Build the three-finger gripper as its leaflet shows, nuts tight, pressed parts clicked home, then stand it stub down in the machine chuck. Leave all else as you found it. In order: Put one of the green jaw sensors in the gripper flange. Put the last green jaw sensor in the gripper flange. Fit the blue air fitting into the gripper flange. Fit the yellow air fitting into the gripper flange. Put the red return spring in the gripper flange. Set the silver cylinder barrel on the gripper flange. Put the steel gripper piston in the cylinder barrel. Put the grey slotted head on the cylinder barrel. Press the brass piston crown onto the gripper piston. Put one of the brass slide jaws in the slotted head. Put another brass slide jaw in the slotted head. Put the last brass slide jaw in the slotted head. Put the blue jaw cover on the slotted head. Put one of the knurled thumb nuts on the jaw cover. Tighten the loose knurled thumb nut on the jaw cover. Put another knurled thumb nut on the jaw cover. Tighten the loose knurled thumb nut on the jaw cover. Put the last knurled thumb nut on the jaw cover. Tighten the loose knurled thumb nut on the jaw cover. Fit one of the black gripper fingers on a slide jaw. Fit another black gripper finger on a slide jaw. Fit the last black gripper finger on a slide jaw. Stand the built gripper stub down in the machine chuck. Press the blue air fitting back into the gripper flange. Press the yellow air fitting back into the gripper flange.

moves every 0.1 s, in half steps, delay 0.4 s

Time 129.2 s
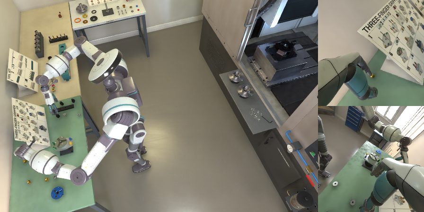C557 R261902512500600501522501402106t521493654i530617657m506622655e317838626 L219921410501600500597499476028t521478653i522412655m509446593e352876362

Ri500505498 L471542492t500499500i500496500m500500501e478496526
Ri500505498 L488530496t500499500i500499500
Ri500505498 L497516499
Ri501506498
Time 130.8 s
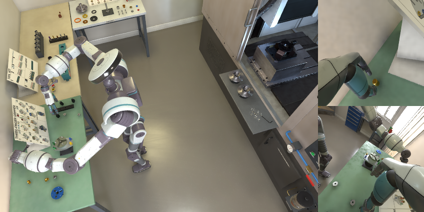C557 R261902513500600501522501402106t521493654i530617657m506622655e317838626 L200940408500600500597500476023t522472653i523412655m509446593e336875380

Ri500505498
Ri501505498
Ri501506498
Ri500506498 Lt500498500i500502500
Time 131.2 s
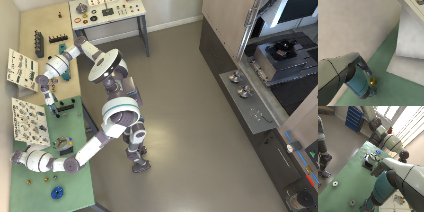C557 R261901512500600501522501402106t521493654i529617657m506622655e317838626 L201943408500600500597500477023t522472653i523412655m509446593e336877381

Ri500506498 Lt500496500i500504500
Ri500505498 Lt500496500i500504500
Ri500505498 Lt499496500i500504500
Ri500505498 Lt499497500i500504500
Ri500505498 Lt500497500i501504500
Ri500505498 Lt500496500i500504500
Ri501506498 Li500504500
Ri501506498 Lt500496500i500504500
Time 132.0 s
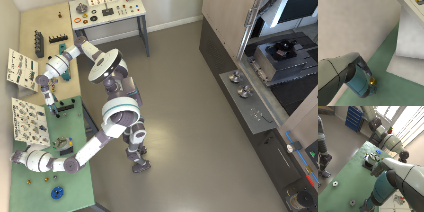C557 R261902512500600501522501402106t521493654i529617657m506622655e317838626 L201943408500600500597500477017t522468653i523416655m509446593e336877381

Ri501506498 Lt500496500i501504500
Ri500505498 Lt500496500i501505500
Ri500505498 Lt500501500
Ri500505498 Lt500498499i500502499
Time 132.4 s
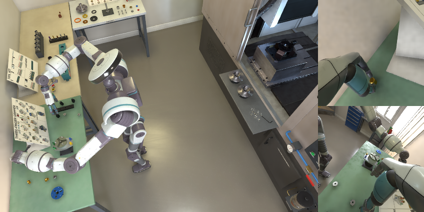C557 R261902512500600501522501402106t521493654i529617657m506622655e317838626 L201943408500600500597500477011t521464653i523420655m509446593e336877381

Ri500505498 Lt501494498i501505498m500500497
Ri500506498 Lt501491498i501506498m500501496
Ri500506498 L500496500
Ri500506498 L500488500m500500496
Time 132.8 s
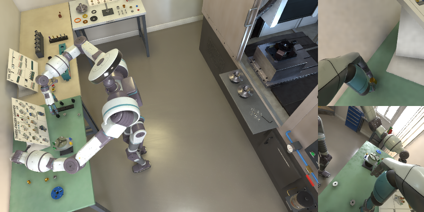C557 R261902512500600501522501402106t521493654i530617657m506622655e317838626 L201943408500600500597500477007t521462653i524424655m509446593e336877381

Ri500505498 L501472497i501507498m500500496
Ri500505498 L507462486m500500496
Ri500505498 L527460461m500500496
Ri500505498 L552464447500504500500
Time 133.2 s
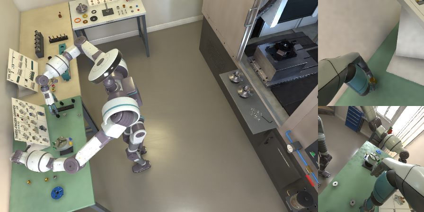C557 R261902512500600501522501402106t521493654i530617657m506622655e317838626 L201943408500600500597500477005t522461653i524424655m509446589e337877381

Ri501505498 L575464461502514499500m500500496
Ri501506498 L589462490501524497500e565500426
Ri501506498 L594464514501530497500m500499497e562498434
Ri500506498 L590462526501534497500e555496443
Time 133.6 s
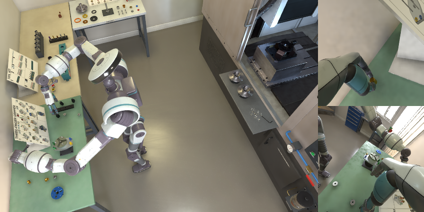C557 R261902513500600500522500402106t521493654i529617657m506622655e317838627 L203936405500600499597500477005t522461653i524424655m509446584e339876376

Ri500505498 L588462536501538497500e549494455
Ri500505498 L585460541501538497500m500499499
Ri500505498 L583458544501536497500
Ri500505498 L581462547501536497500
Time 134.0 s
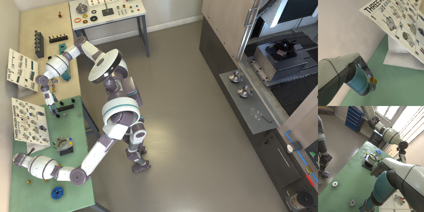C557 R261901512500600501522501402106t521493654i530617657m506622655e317838626 L220928401499600499593501463005t521461653i524424655m509446580e353876360

Ri500505498 L579462552503538497500
Ri500506498 L576460556502538495500
Ri500506498 L575460558500538496500
Ri500506498 L573458559501536497500
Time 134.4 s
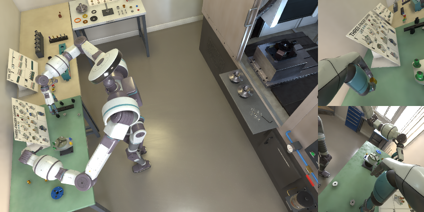C557 R261901513500600500522500402106t521493654i530617657m506622655e317838627 L236920408499600499582500443006t521461653i524424655m509445579e362875352

Ri500505498 L573458559501536497500
Ri500505498 L575462558501538497500e499488492
Ri501505498 L578468559501538497500e498490494
Ri501505498 L572482557503534497500e500498500
